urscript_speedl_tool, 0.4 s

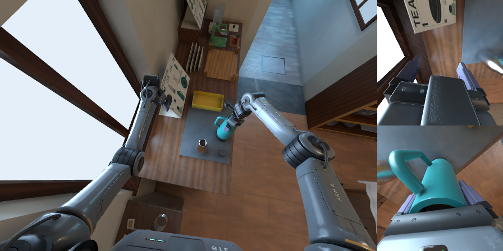R 267 815 323, 0 100 1, 69 0 73, 90. L -173 739 419, 0 100 0, 87 0 -49, 94. Base. Camera 1894, 0 93 36, 100 0 0

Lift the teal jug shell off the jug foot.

speedl(in_tool([0.003, -0.001, -0.224, 0.00, 0.00, 0.00]), a=5) # right
rq_move(39) # right
speedl(in_tool([0.000, 0.000, 0.000, 0.00, 0.00, 0.00]), a=5) # left
rq_move(0) # left
set_base([0.000, 0.000, 0.000])
